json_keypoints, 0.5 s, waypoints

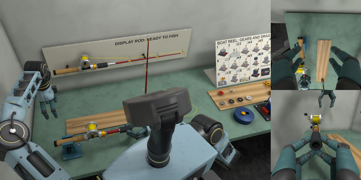R 379 -96 85, 32 95 0, 95 -32 0, 20, tips 18 -18 130, 19 18 130, -19 5 126, -19 -5 126. L 566 189 250, 0 1 -100, 95 -30 0, 75, tips 18 46 131, 19 -45 131, -19 -46 131, -19 46 131. Base. Camera -177 228 995, 60 -39 -70, -54 -84 0
{"right": {"points": [340.3, -209.3, 84.9, 360.1, -89.2, 85.3, 398.1, -102.2, 85.2], "thumb": [18.4, -17.9, 130.2], "index": [18.6, 18.4, 130.1], "middle": [-18.6, 5.2, 126.4], "ring": [-18.6, -5.4, 126.3]}, "left": {"points": [566.1, 187.7, 370.4, 611.3, 174.2, 250.3, 521.1, 203.0, 250.5], "thumb": [18.4, 45.6, 130.9], "index": [18.6, -45.3, 131.3], "middle": [-18.6, -45.7, 131.3], "ring": [-18.6, 45.6, 131.2]}, "base": [0.0, 0.0, 0.000]}

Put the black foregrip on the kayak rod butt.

{"right": {"points": [341.3, -201.5, 84.9, 369.0, -84.0, 85.1, 393.0, -92.5, 85.0], "thumb": [18.4, 1.6, 122.5], "index": [18.6, -12.9, 112.7], "middle": [-18.6, -11.3, 116.8], "ring": [-18.6, 11.0, 116.7]}, "left": {"points": [566.2, 188.0, 370.3, 611.6, 174.4, 250.3, 521.1, 203.3, 250.4], "thumb": [18.4, 45.4, 131.0], "index": [18.6, -46.0, 131.3], "middle": [-18.6, -46.7, 131.2], "ring": [-18.6, 45.9, 131.2]}, "base": [0.1, 0.0, 0.000]}
